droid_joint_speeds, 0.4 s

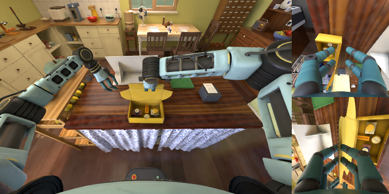R joints 109 20 -107 104 69 -73 -91, 536 -19 1172, 57 0 -82, -82 1 -57, 0, tips 19 -6 131, 19 6 130, -19 6 130, -19 -6 131. L joints 69 42 -59 74 91 -89 -144, 567 203 1124, 2 -41 -91, 99 13 -4, 25, tips 19 21 131, 19 -21 131, -19 -21 131, -19 21 131. Torso joints 850. Base. Head 0 50. Camera 129 1 1546, 64 0 -77, 0 -100 0

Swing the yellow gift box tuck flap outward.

[-0.05, -0.10, -0.31, 0.44, -0.99, -0.24, 0.83, 1.00, 0.000, 0.000, 0.000, 0.000, 0.001, 0.004, 0.000, 0.000, 0.000, 0.000, 0.000, 0.000, 0.01, -0.02, 0.00, -0.04, 0.00, 0.00, -0.02, 0.77, 0.000, 0.000, 0.000, 0.000, 0.000, 0.000, 0.000, 0.000, 0.000, 0.000, 0.000, 0.000, -0.001, 0.000, 0.000, 0.000, 0.00, 0.00]
